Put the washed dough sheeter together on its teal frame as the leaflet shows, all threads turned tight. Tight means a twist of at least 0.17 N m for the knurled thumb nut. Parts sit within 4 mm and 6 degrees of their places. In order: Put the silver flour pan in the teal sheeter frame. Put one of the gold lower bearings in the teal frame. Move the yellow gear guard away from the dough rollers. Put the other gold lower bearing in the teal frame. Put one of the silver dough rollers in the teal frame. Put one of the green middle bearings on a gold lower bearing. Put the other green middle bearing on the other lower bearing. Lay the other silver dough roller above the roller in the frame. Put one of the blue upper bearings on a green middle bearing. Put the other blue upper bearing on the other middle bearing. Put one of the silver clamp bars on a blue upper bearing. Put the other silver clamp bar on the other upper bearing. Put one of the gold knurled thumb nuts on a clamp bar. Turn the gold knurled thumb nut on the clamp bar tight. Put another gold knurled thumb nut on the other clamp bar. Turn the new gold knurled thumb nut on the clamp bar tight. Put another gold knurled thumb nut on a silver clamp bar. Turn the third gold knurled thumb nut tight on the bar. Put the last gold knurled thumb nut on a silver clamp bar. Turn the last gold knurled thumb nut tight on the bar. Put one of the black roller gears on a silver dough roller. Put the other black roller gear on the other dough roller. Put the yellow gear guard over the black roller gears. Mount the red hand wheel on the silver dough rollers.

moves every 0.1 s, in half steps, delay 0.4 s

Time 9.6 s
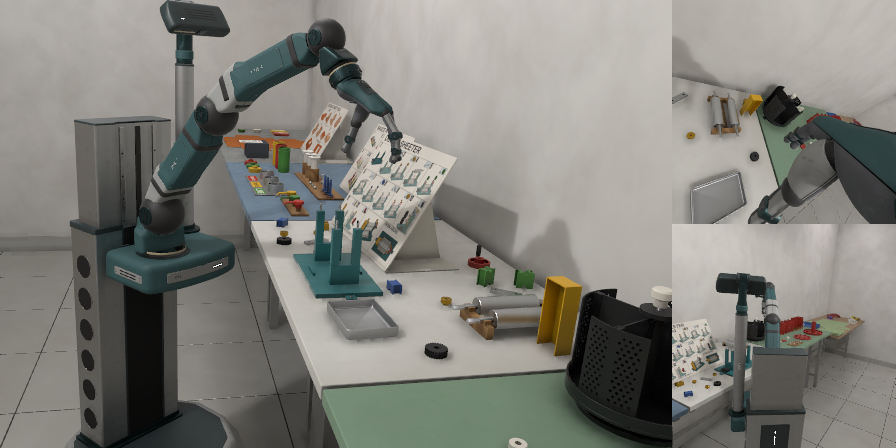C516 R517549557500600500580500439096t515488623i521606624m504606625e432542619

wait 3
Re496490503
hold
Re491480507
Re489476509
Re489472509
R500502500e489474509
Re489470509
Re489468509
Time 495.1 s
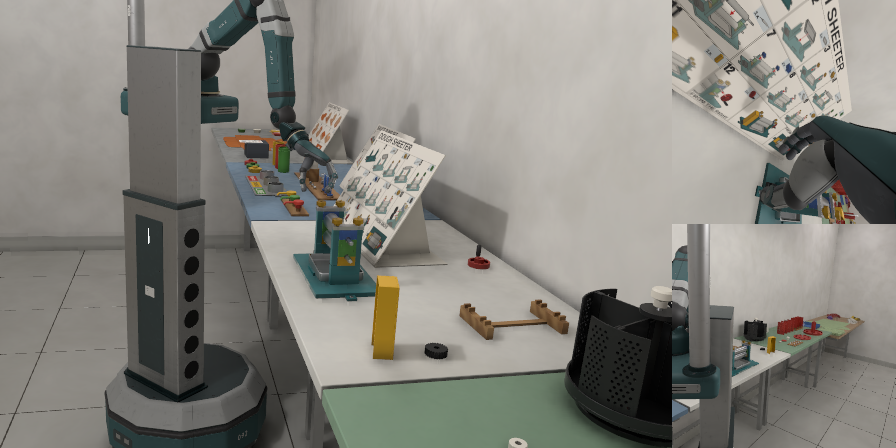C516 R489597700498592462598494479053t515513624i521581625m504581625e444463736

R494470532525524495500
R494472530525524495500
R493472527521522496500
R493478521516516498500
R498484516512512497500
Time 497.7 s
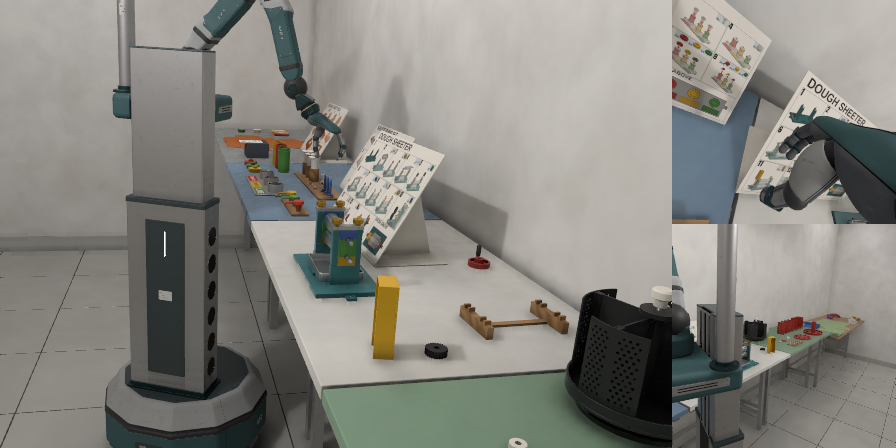C516 R496584768500600500599500486053t515513624i521581625m504581625e435449773

B501499557
B501499549
R500500500 B501499540
B501499530
B501499520
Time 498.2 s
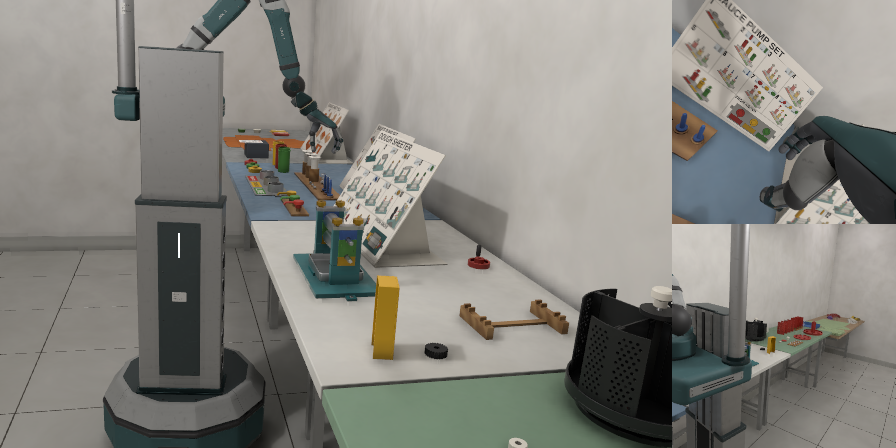C516 R491584798500600500599500513053t515513624i521581625m504581625e431449787

R500500500 B501499509
R500500498 B498499502
B492499500
B484499497
B477499494
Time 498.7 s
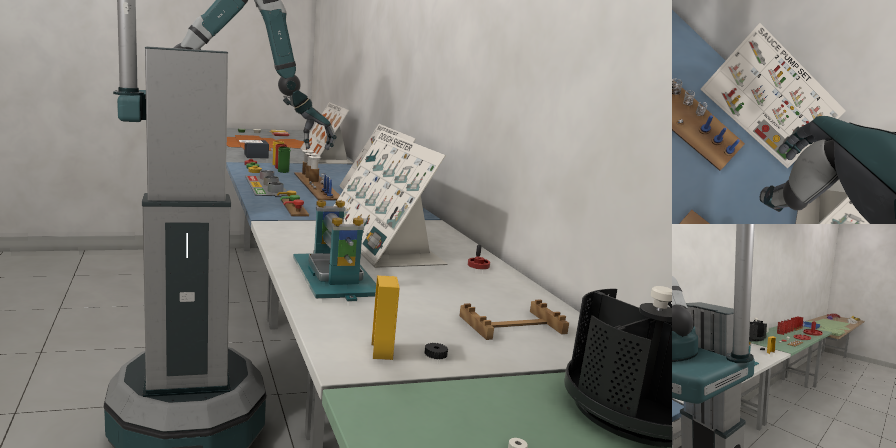C516 R486584811500600500597500525053t515513624i521581625m504581625e428449792

B470500490
B464500489
B457501490
B451501490
B446501492
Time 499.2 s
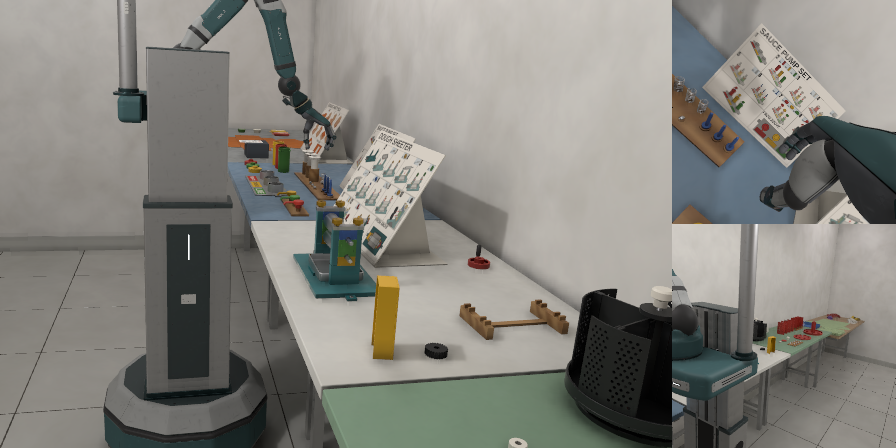C516 R487584805500600500596500527053t515513624i521581625m504581625e430449783

B442501493
B438502493
B435502494
B432502497
B430502498
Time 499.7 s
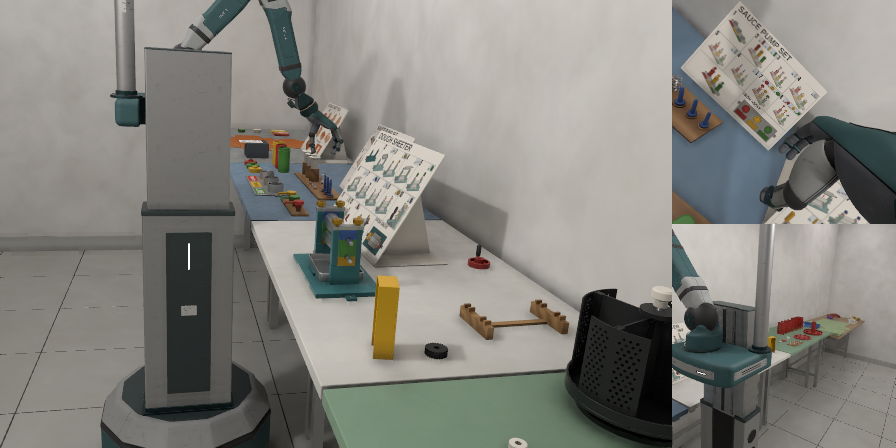C516 R494584779500600500597500526053t515513624i521581625m504581625e437449756

B429502499
B429502501
B429502502
B430501502
B432501503
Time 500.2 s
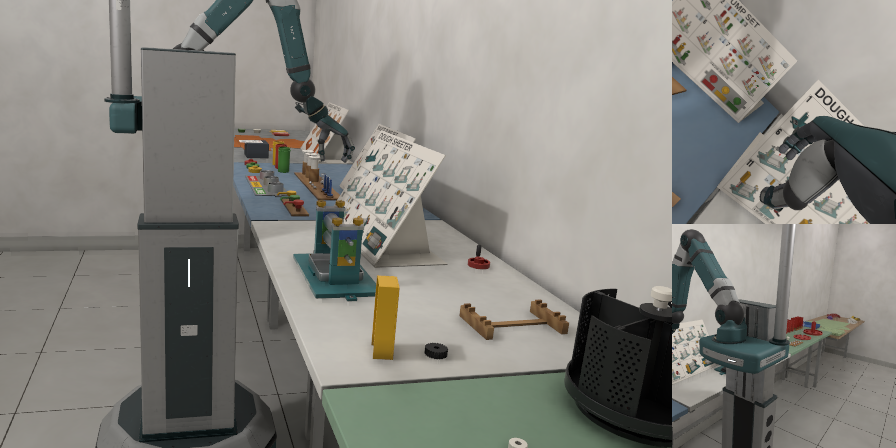C516 R503584741500600500597500525053t515513624i521581625m504581625e446449719

B435501503
R500500502 B439501502
B442501503
B447501503
B452501502
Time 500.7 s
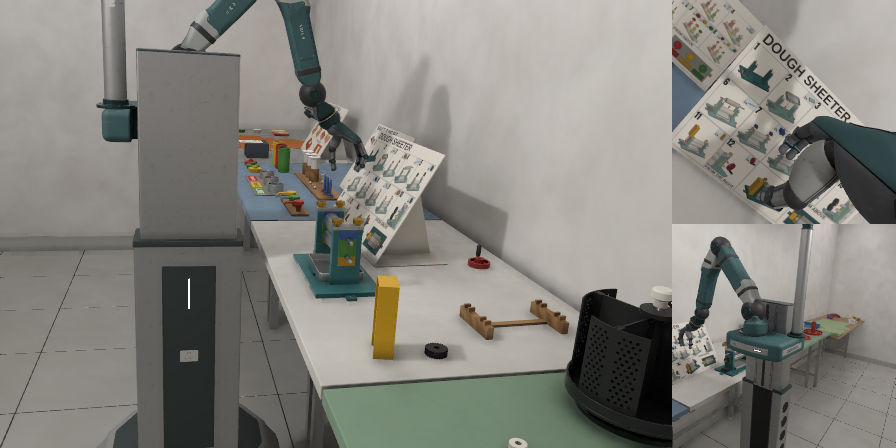C516 R512584704500600500597500525053t515513624i521581625m504581625e454449682

B458501502
B464501502
B471500503
B478500503
B485500502
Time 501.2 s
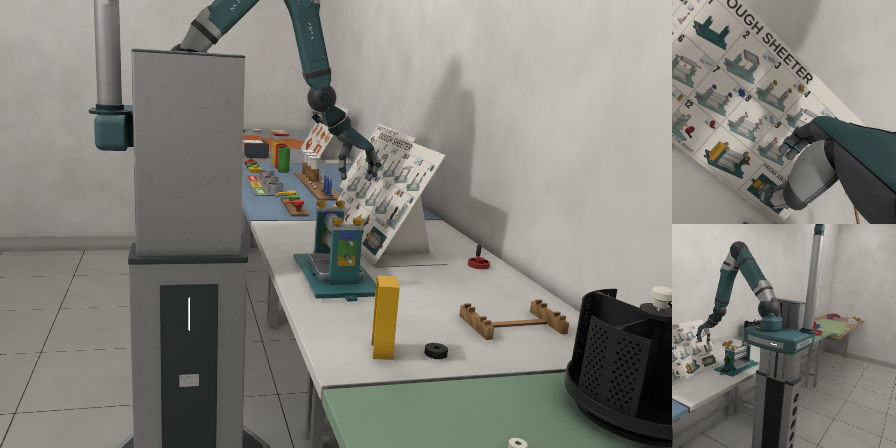C516 R518584675500600500597500525053t515513624i521581625m504581625e460449654

B492500500
B498500498
B502500492
B504500483
B505500475
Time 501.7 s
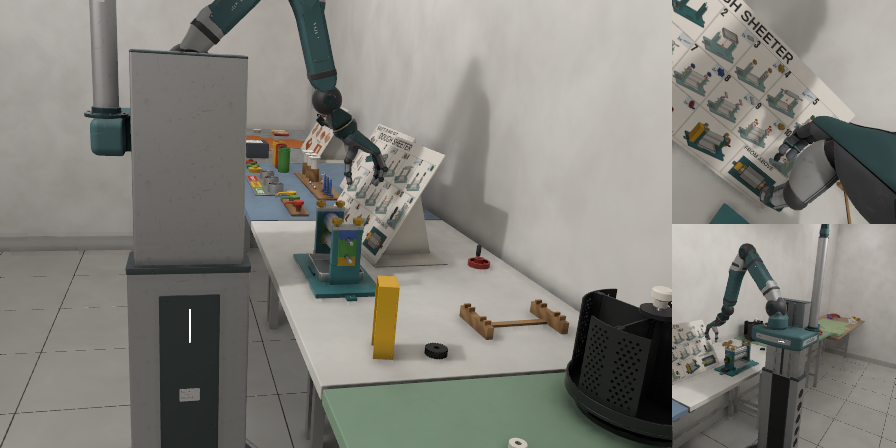C516 R521584663500600500597500525053t515513624i521581625m504581625e463449644

B506500468
B508500462
R500500500 B510500456
B512500450
B513500444
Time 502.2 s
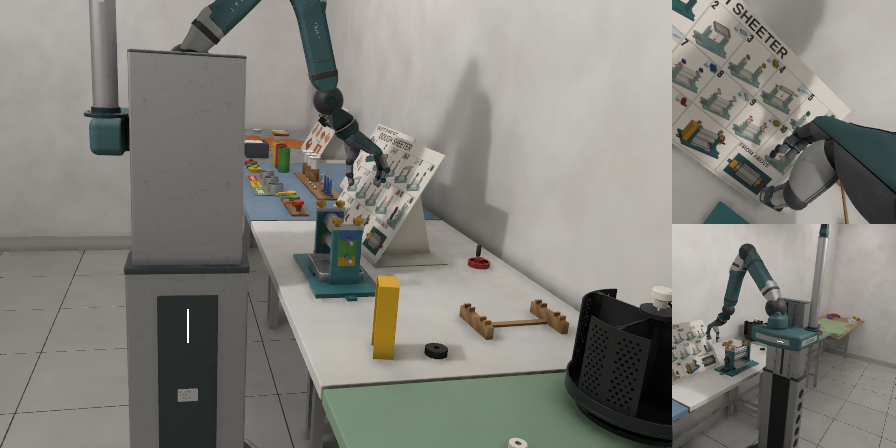C516 R523584659500600500598500520053t515513624i521581625m504581625e464449643

R500500498 B514500438
B515499432
B516499427
B517499424
B518499422
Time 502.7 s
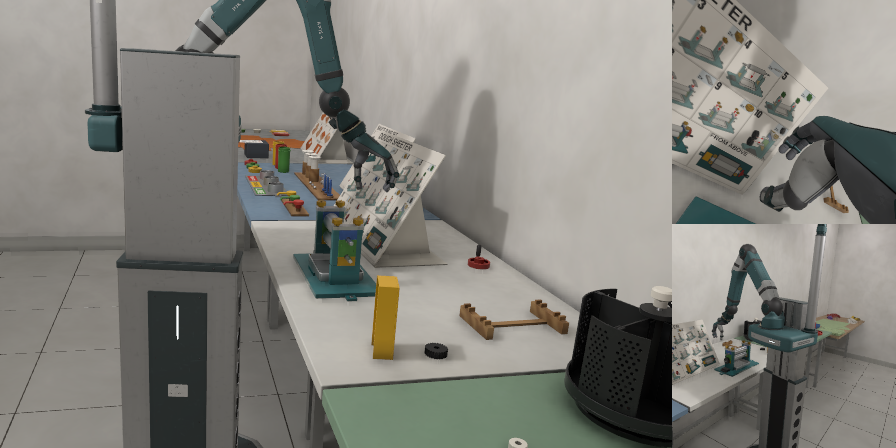C516 R528584645500600500600500502053t515513624i521581625m504581625e467449639

B519499418
B519499415
B519499413
R500500498 B520498413
B520498413
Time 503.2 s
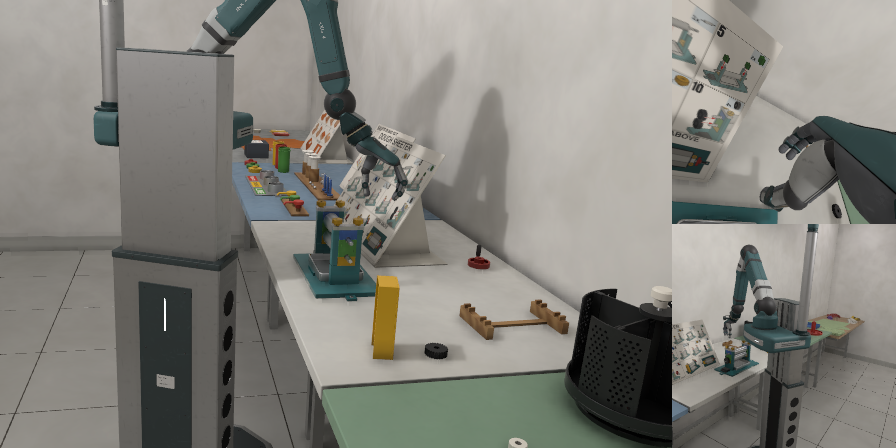C516 R531584623500600500597500475053t515513624i521581625m504581625e471449634

B519498414
B518498417
B518498420
B518499423
B517499426
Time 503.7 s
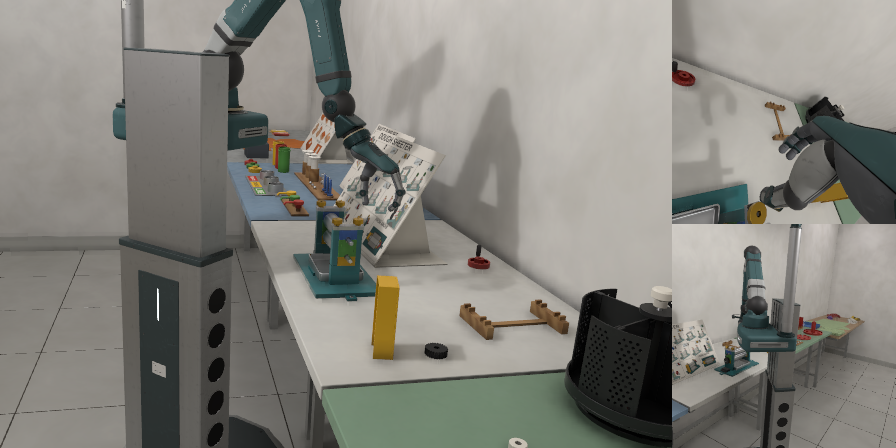C516 R526584597500600500584500446053t515513624i521581625m504581625e473449626

B516499429
B515499434
R500500500 B514499440
B513499447
B511499453
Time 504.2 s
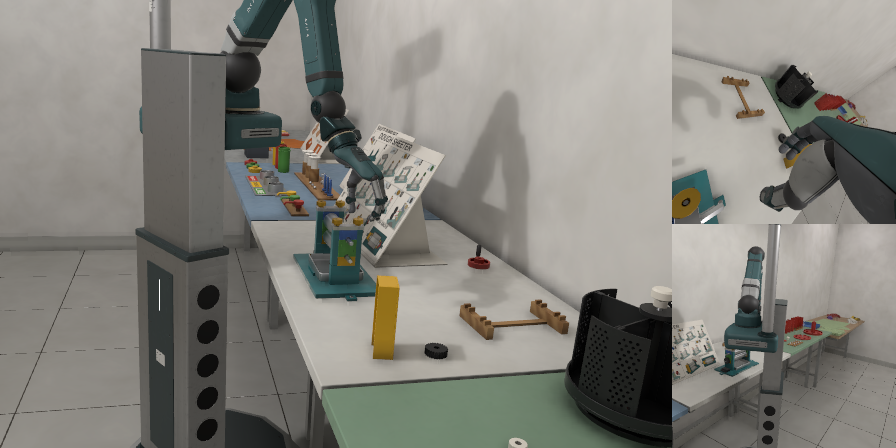C516 R515584575500600500565500424053t515513624i521581625m504581625e472449619

B509499460
B508499467
B507500474
B505500481
R502500500 B503500488
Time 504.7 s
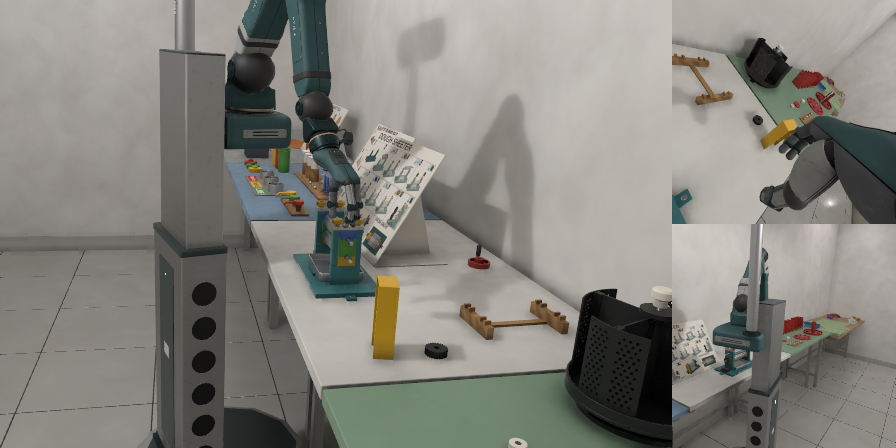C516 R504584563500600500548500412053t515513624i521581625m504581625e471449614

hold
hold
R500498502
hold
R500500500
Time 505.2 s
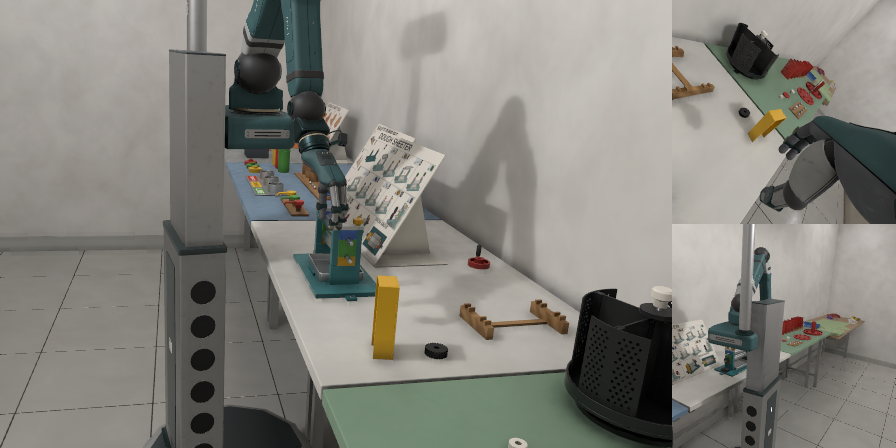C516 R499584558500600500541500409053t515513624i521581625m504581625e471449613

hold
hold
hold
R514494488500498500500
R530490471500496500500
R550500456500494500500
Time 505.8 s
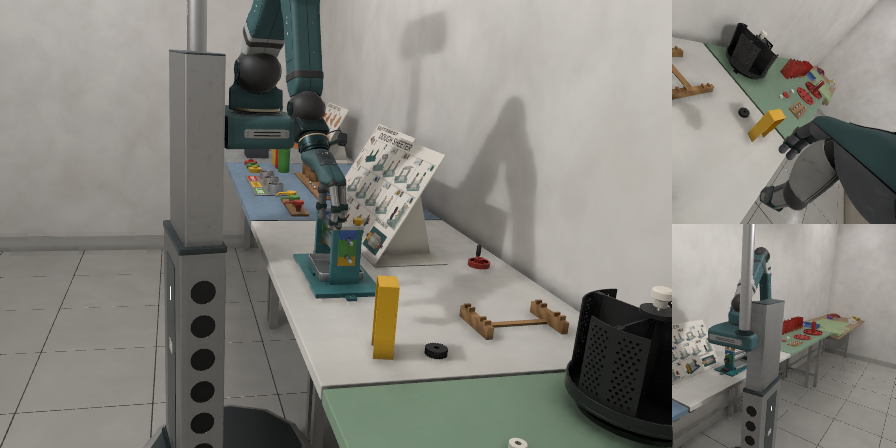C516 R499584559500600500541500409053t515513624i521581625m504581625e471449613

R563514445500492500500
R574522440500492500500
R578526439500492500500
R581528443498492500500
R583528446498492498500
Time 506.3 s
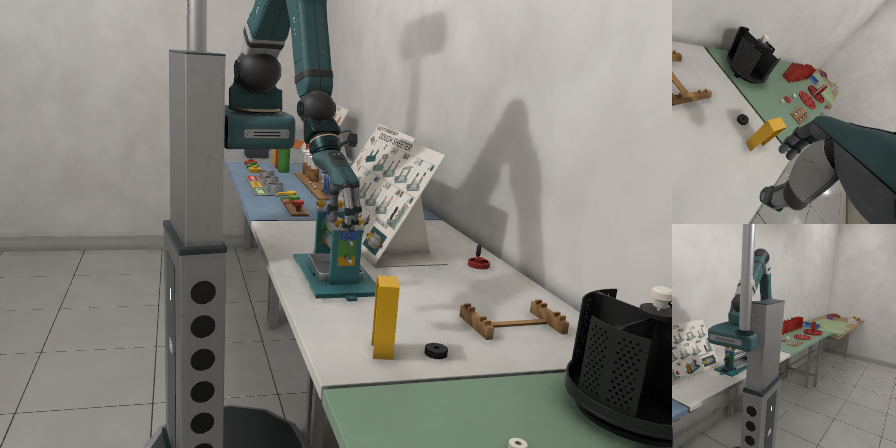C516 R509584550500600500545501411053t515513624i521581625m504581625e475453609

R585526448498492500500
R587526448498490500500
R586532452498492500500
R584538458498492498500
R575556467498494498500
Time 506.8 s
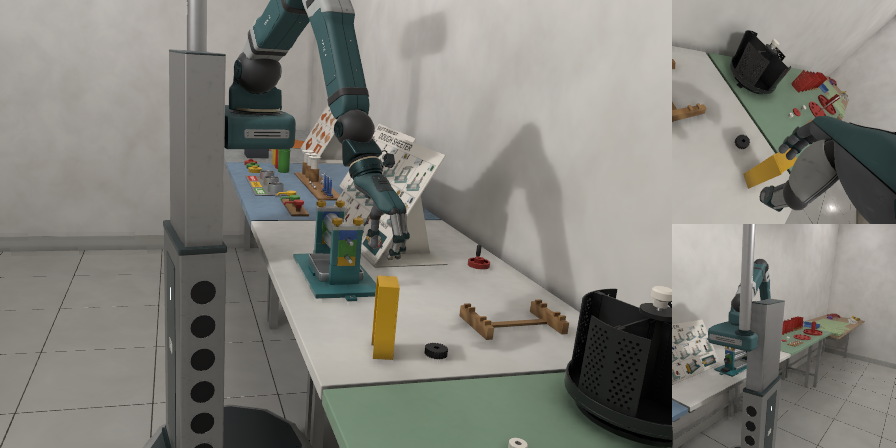C516 R531592534500600501552501415053t515513624i521581625m504581625e486468600

R560572473498494498500
R536582484
R517584494
R506570499
R500550500
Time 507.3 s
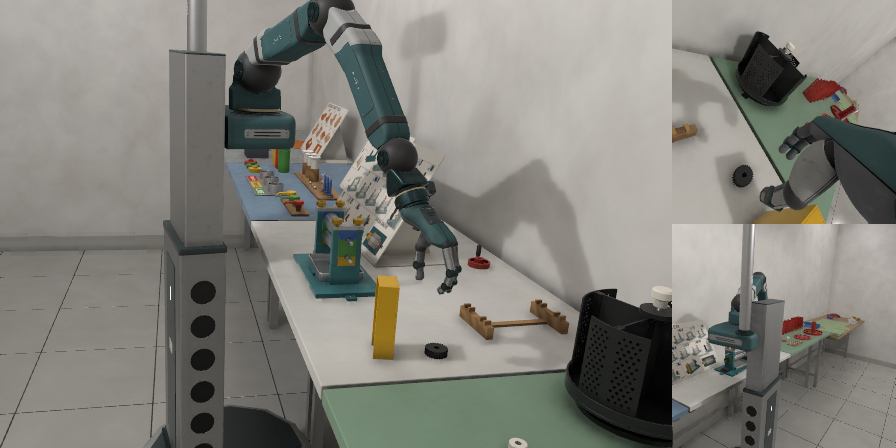C516 R551605523499600501558501418053t515513624i521581625m504581625e496489594

R500526500
hold
hold
R498500502
hold
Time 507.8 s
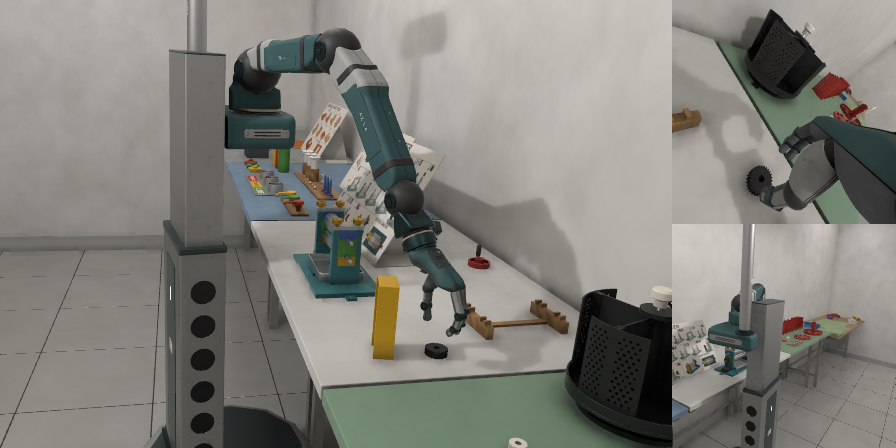C516 R554621522500600500558500419053t515513624i521581625m504581625e499504592

hold
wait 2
R500518500
R498536500
R498542500
R500540500t500502500i500499500
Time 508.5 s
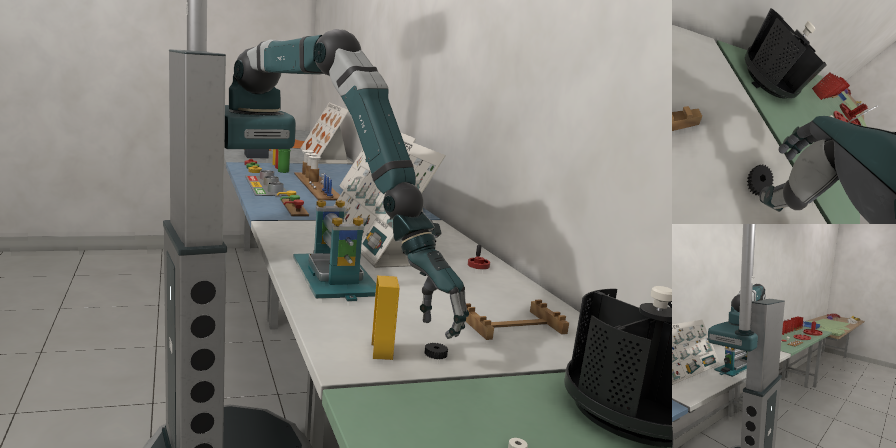C516 R554621522500600500558500419053t515513624i521581625m504581625e499504591

R500534502500500500500t500506500i500497500m500498500
R500524502t500502500i500499500m501500500
R500514500t500506500i500497500m500498500
R500508500t500499500i500500501
R500504500i500501500
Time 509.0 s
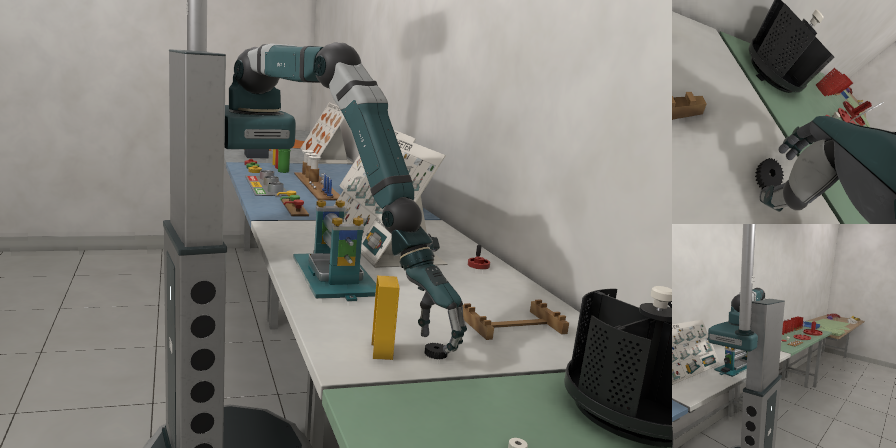C516 R553631522500600500558500419052t515514624i521580625m504581625e499513591

Ri500501500
Rt500504500i500494500m500495500
Ri500495500
Rt500505500i500495500m500495500
Rt500504500i500494500m500495500
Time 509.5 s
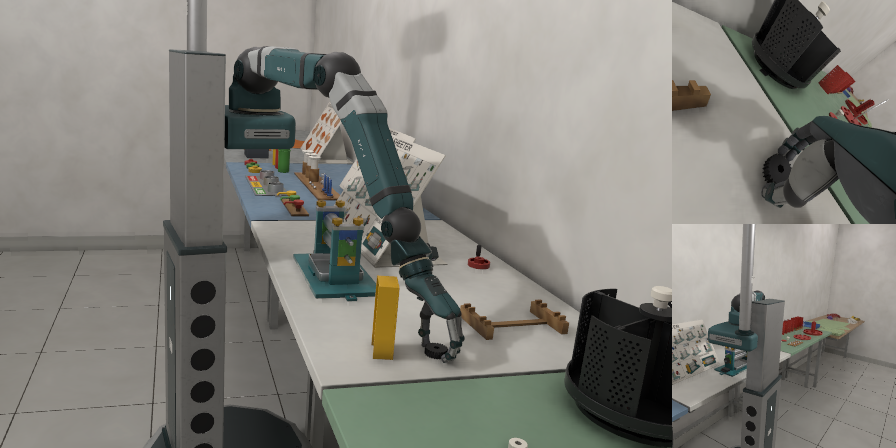C516 R554634522500600500558500419048t515516624i521579625m504579625e499515591

Rt500504500m500495500
Rt500499500i500494500m500495500
R498502500t500507499i500495499m500499500
Rt501516496i500491497m500497498
Rt502524494i500488496m500496498
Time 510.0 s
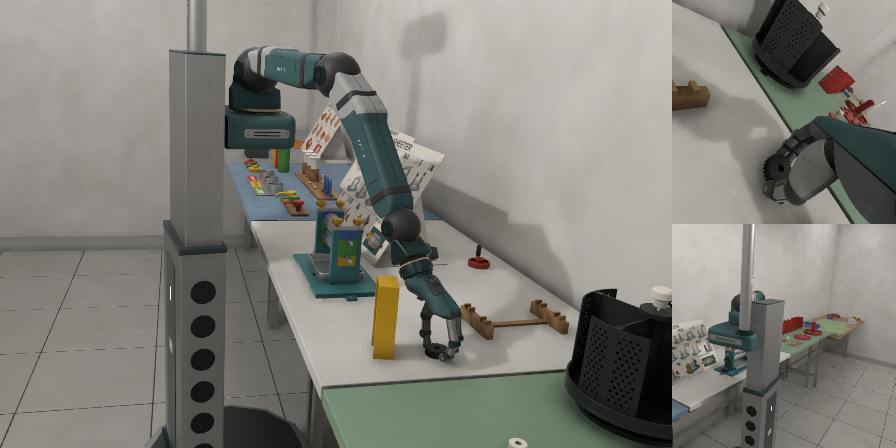C516 R554634522500600500558500419036t515520625i521572626m504572625e499515591

Rt502521495m501494498
Rt502521495i499486497m501493498
hold
hold
R500478500
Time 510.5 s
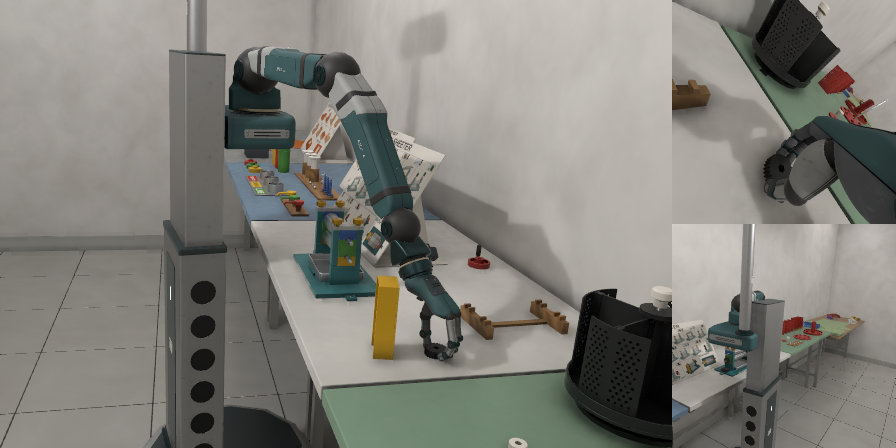C516 R553634522500600500558500419033t515523624i522570625m504571625e499515591

R503456504500498500500
R518450520492488501500
R534456538486478502500
R544460552482474502500
R547464558482472502500
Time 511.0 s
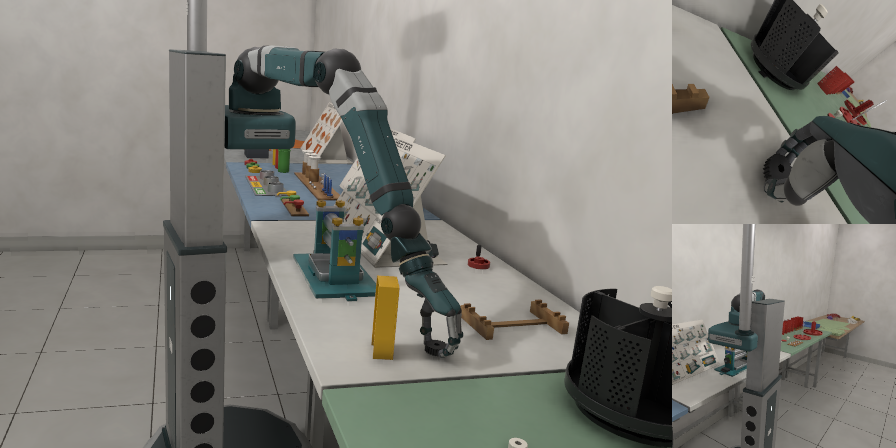C516 R554629522500600500559500419033t515523624i521570625m504571625e499510591

R547466560480472502500
R545466562480472502500
R543466562478472501500
R543464564478472499500
R540462565478472499500
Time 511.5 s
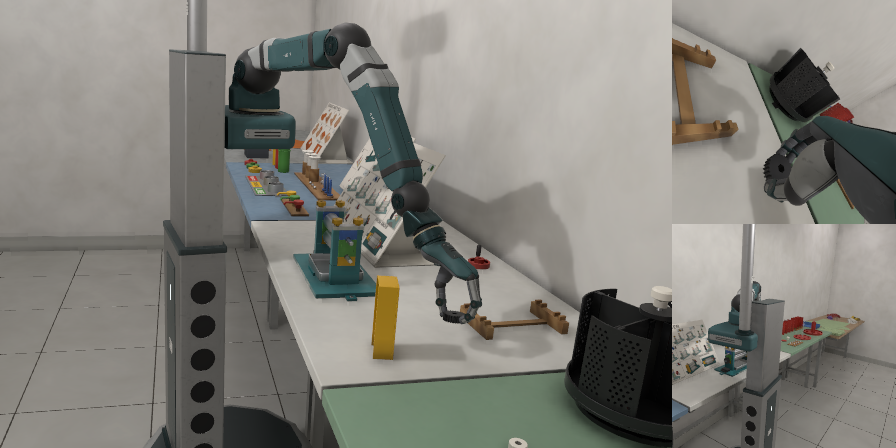C516 R565618535501599483576488437033t515523624i521570625m504571625e505498598

R538462567478472499500
R536462567478474499500
R534460569476474499500
R532458568476474499500
R530458570476474499500
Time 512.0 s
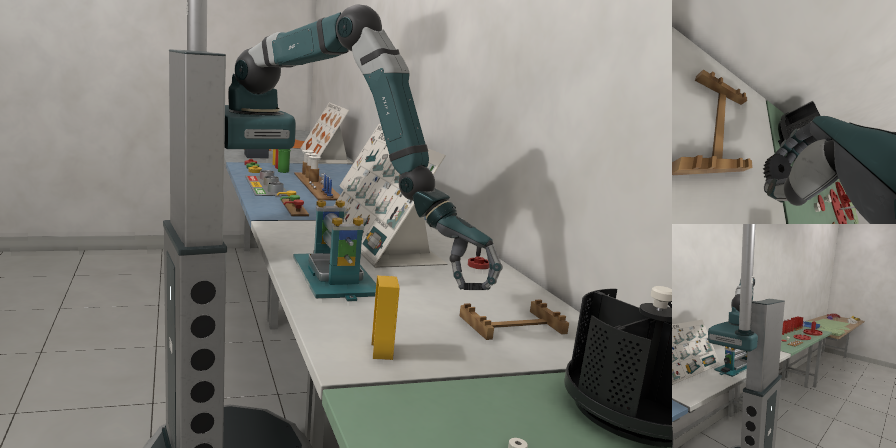C516 R576608551508593463590477463033t515523624i521570625m504571625e510488607

R526458572476474499500
R523456573474476497500
R521454573474476495500t503520495
R519454573474476497500
R517452575474476497500
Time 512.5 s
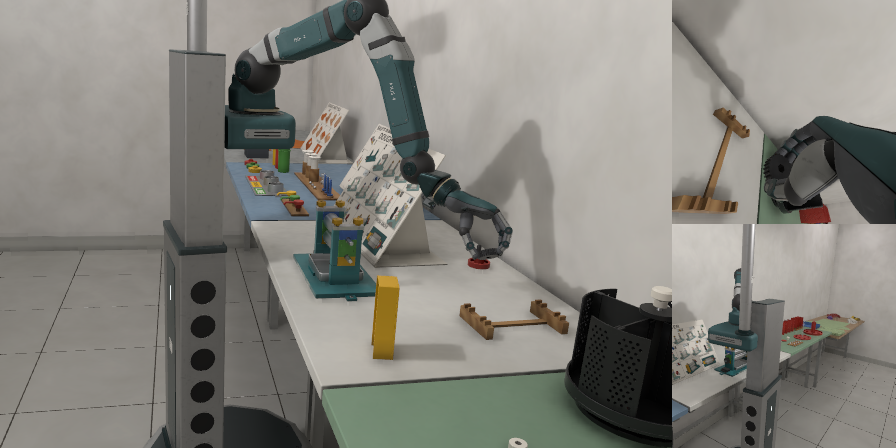C516 R584596569520582446595471492033t515523624i521570625m504571625e514480618

R513450576472478495500
R509450576473478493500
R507450577473478493500
R505448577473478493500
R503446577473480493500
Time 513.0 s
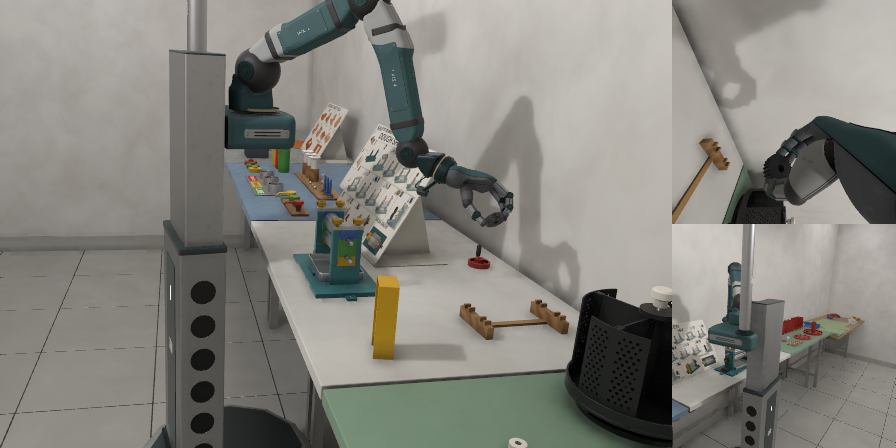C516 R590582589537565433593469521033t516522624i521570625m504571625e515471629

R499446578471480490500
R493444578471480490500
R489442577471482488500
R487442577471482488500
R483442576471482486500
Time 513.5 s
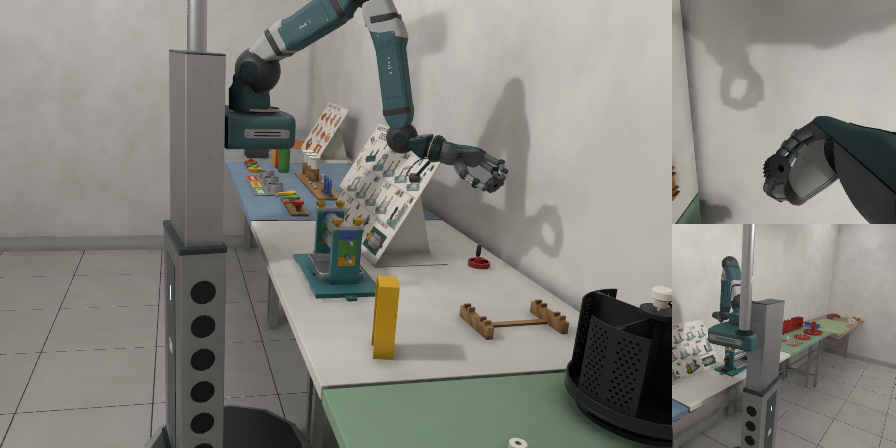C516 R591566610555542428584472547033t516522624i521570625m504571625e513464640

R479442576471484486500
R477450572471486486500
R476464564475488487500
R482494546483490490500
R491518527491494493500
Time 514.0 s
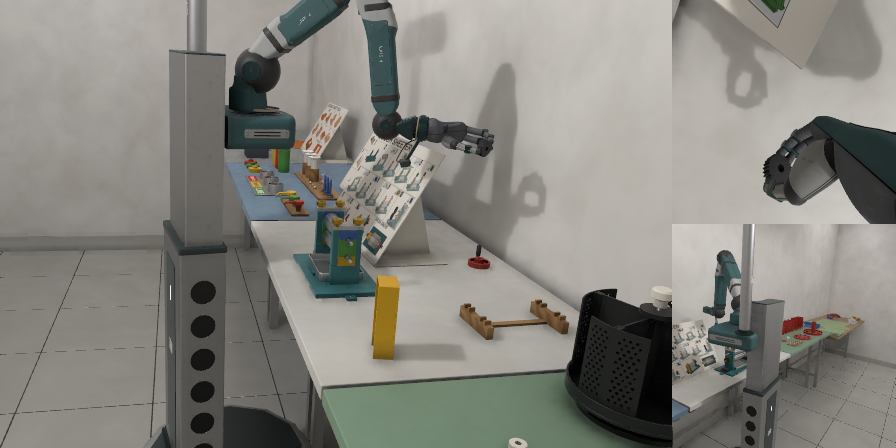C516 R587549631570516430571479567033t516522624i521570625m504571625e509457651

R497518512495498495500
hold
hold
hold
hold
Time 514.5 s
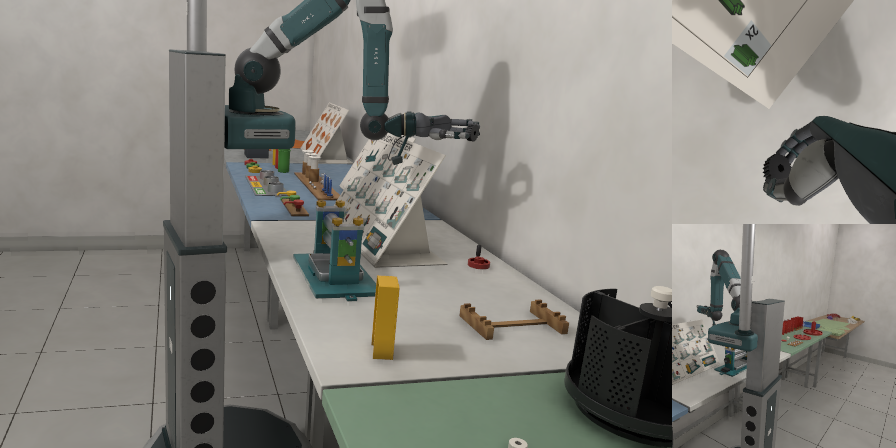C516 R583547642575500434565484574033t516522624i521570625m504571625e512459655

B500500497
B499500491
B497500484
R500500500 B496500478
B496500472
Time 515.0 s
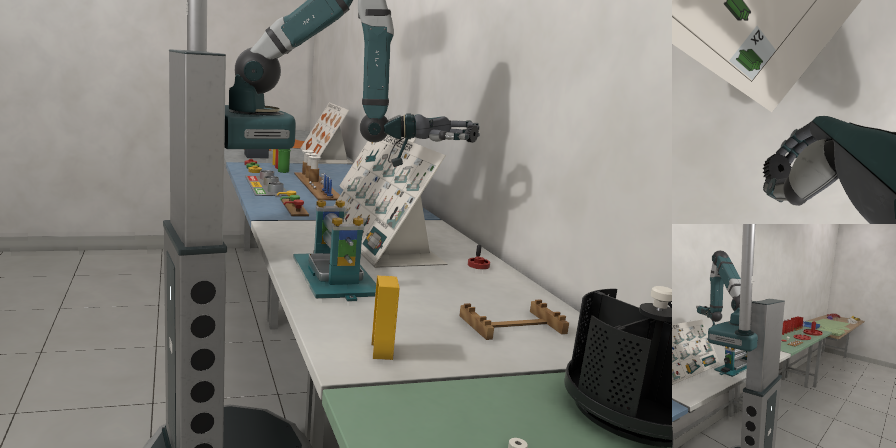C516 R583547642575500434565484574033t516522624i521570625m504571625e512459655

R500500500 B495500466
B494500461
R498500498 B493500456
B492500450
B492500444
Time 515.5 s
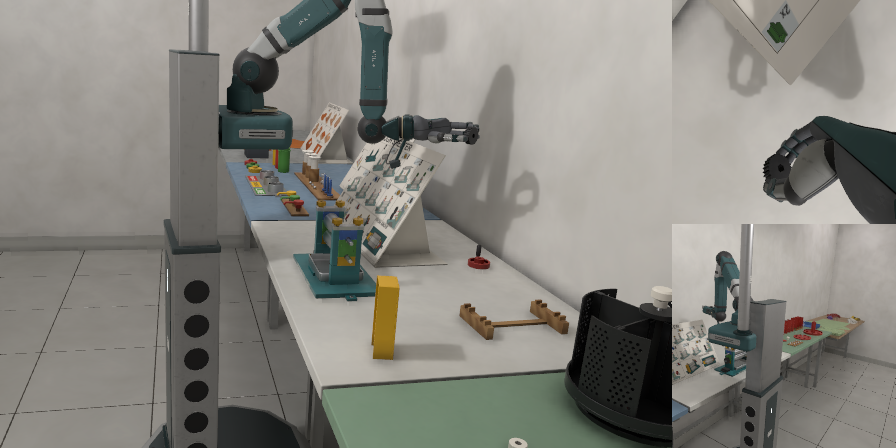C516 R579547628569500428571484568033t516522624i521570625m504571625e510459647

B491501440
B490501436
R498498498 B490501432
B489501429
B488501426
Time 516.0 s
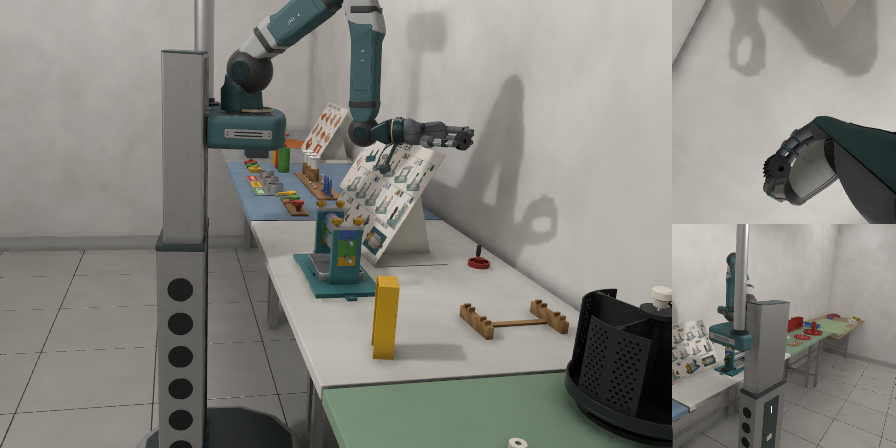C516 R567547598553500415583484553033t516522624i521570625m504571625e503460631

B488501423
B488501420
B488501419
B488501417
B487501416
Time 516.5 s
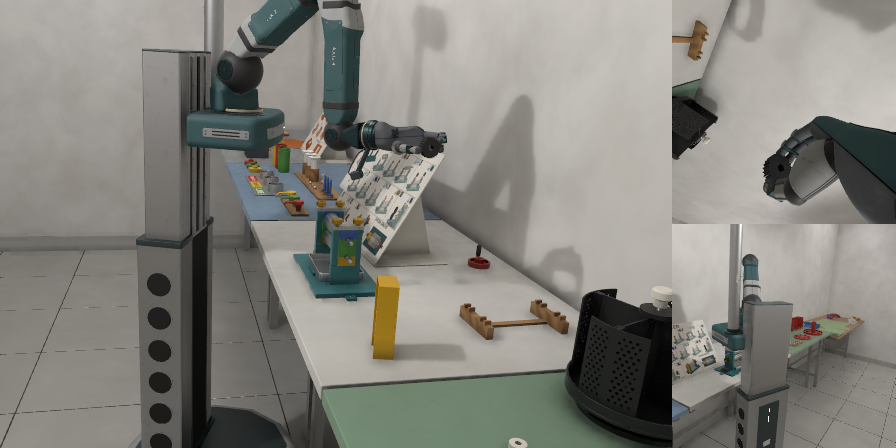C516 R540547563528500404595484528033t516522624i521570625m504571625e488459612

B487501416
R498500500 B487501416
B487501416
B487501417
B488501419
